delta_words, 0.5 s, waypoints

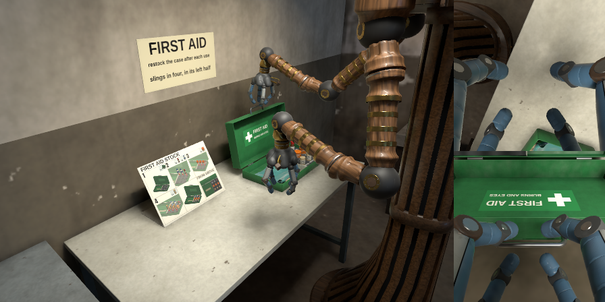R 179 479 1857, -13 98 12, -99 -13 -5, 48, tips 0 -34 179, 34 0 179, 0 34 179, -34 0 179. L 196 660 1133, 1 100 0, -88 1 -48, 80, tips 0 50 179, 50 0 179, 0 -50 179, -50 0 179. Base. Camera 1678, -2 40 92, 100 5 0

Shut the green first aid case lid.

R left 21 down 18 away 17 tipnear 2 tipright 2 close 1t500501499i500500500m500501500r500500500 L right 0 open 1t500500500i500500500m500500500r499500500 B500500500
